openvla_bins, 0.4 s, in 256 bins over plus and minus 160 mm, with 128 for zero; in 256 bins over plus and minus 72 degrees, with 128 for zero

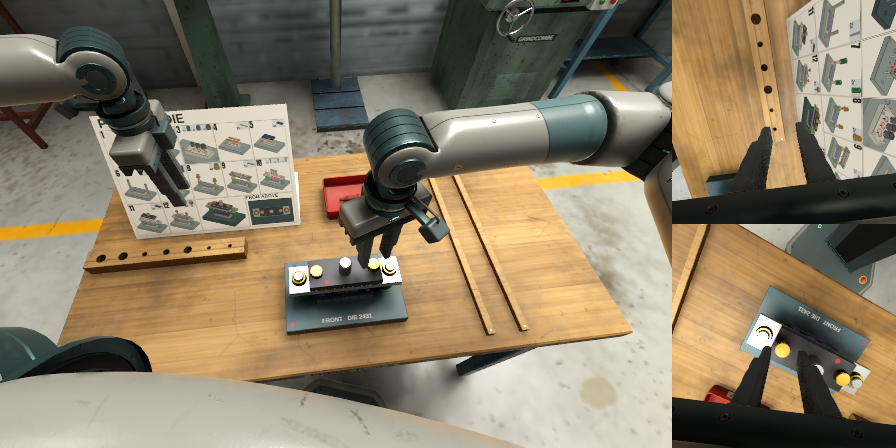R 71 58 567, 0 56 83, -90 36 -25, 36. L -313 -64 613, 0 55 83, -12 -83 55, 34. Base. Head 12 56. Camera 682, 0 -56 -83

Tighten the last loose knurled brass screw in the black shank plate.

129 128 127 128 81 58 71 128 128 128 128 128 128 67 128 128 128 128 128
